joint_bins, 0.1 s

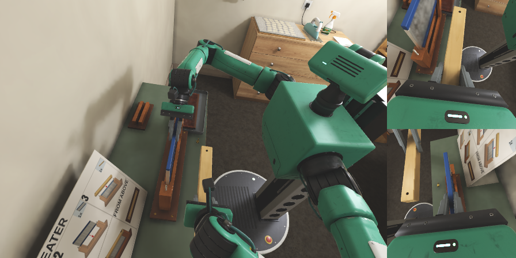R joints 97 31 -82 104 -73 56 -12, 555 54 243, 6 69 -72, 100 -10 -1, 12. L joints -45 106 54 117 -39 69 -64, 457 272 227, -7 -68 -73, -99 10 0, 40. Torso joints 527. Base. Camera 562 495 786, -11 -66 -74, -99 2 12

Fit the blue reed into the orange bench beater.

126 128 125 129 126 124 127 1 128 128 128 128 128 128 128 69 127 128 128 128
